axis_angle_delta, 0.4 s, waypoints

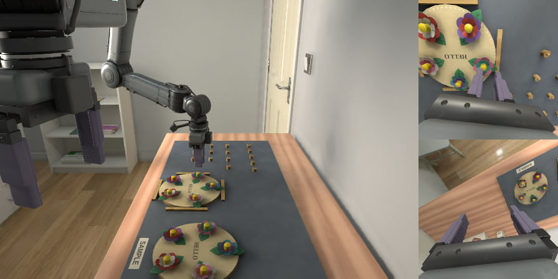R 326 -430 374, 0 0 -100, 0 100 0, 94. L 270 205 80, 0 0 -100, -9 100 0, 25. Base. Camera 580 -662 530, -28 89 -37, 96 29 -1

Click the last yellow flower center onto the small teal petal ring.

right position: 0.0 0.0 0.0
left position: 0.3 4.2 2.3; gripper: 5.0
base: 0.0 0.0 0.0
